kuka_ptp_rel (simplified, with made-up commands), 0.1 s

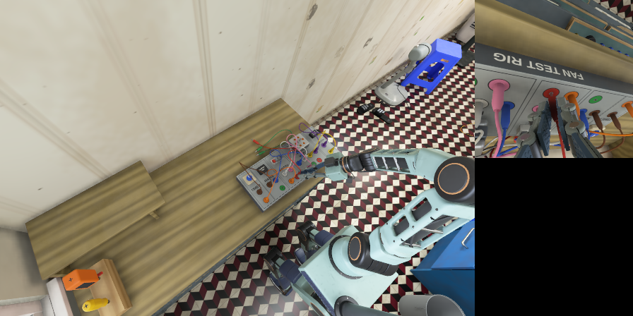R joints 51 11 5 139 59 46 -134, 373 -100 79, 46 43 -78, -65 76 3, 11. Torso joints 310. Base. Camera 248 396 952, 36 -30 -88, -58 -81 4

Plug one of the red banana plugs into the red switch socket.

PTP_REL {A1 0.02, A2 0.39, A3 0.04, A4 0.08, A5 0.35, A6 -0.28, A7 -0.52}
GRIP(0.0)
